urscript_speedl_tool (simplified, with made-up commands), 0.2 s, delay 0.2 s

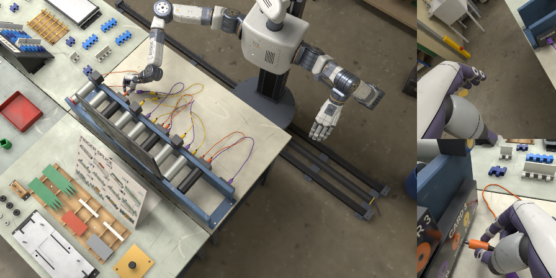R -488 1823 1019, -40 81 -43, -73 0 69, 1, tips 16 36 124, 16 60 125, 7 45 63, -10 43 56, -22 42 51. L 392 1463 656, 0 100 0, 52 0 85, 96, tips 15 12 123, 21 -106 124, 4 -106 125, -13 -107 122, -28 -104 102. Base. Camera 1880, -3 93 38, 100 3 0

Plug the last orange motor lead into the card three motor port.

right: speedl(in_tool([0.000, 0.000, 0.000, 0.00, 0.00, 0.00]), a=5)
right: rq_move(255)
right: set_thumb([0.000, 0.000, 0.000])
right: set_index([0.000, 0.000, 0.000])
right: set_middle([0.000, 0.000, 0.000])
right: set_ring([0.000, 0.000, 0.000])
right: set_little([0.000, 0.000, 0.000])
left: speedl(in_tool([0.000, 0.000, 0.000, 0.00, 0.00, 0.00]), a=5)
left: rq_move(0)
left: set_thumb([0.000, 0.000, 0.000])
left: set_index([0.000, 0.000, 0.000])
left: set_middle([0.000, 0.000, 0.000])
left: set_ring([0.000, 0.000, 0.000])
left: set_little([0.000, 0.000, 0.000])
set_base([0.000, 0.000, 0.00])
